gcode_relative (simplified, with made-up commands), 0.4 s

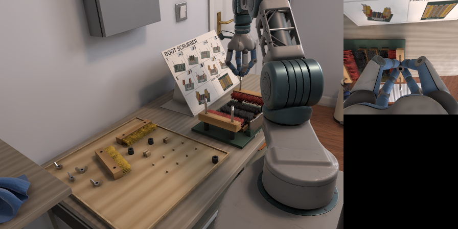R 448 -528 166, 0 -1 -100, -74 -67 1, 14, tips 0 -18 156, 16 0 157, 0 15 157, -17 0 157. Base. Camera -45 499 584, 58 -67 -47, -78 -62 -8

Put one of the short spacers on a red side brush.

G91 G1 X0.0 Y-0.4 Z-8.3 A-0.2 B0.3 C0.0 S0.0
M100 (middle) -1.0 0.0 -0.1
